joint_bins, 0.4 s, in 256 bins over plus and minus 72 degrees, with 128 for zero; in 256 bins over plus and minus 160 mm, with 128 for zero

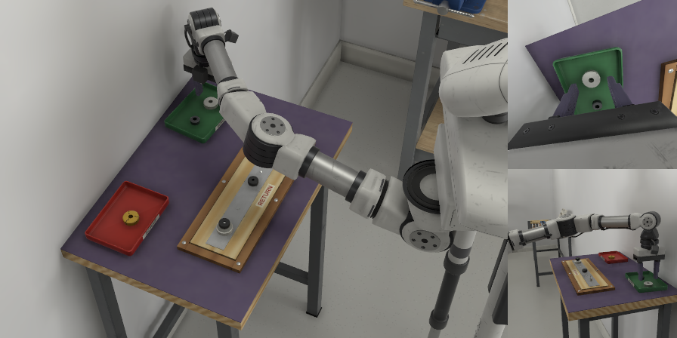R joints 16 103 94 53 77 94 -133, 730 -455 44, 1 -1 -100, -90 45 -1, 54. Torso joints 523. Base. Camera 492 1043 1496, 6 -65 -75, -100 -6 -3

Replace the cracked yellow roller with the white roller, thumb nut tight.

128 127 128 128 128 127 128 116 128 128 128 128
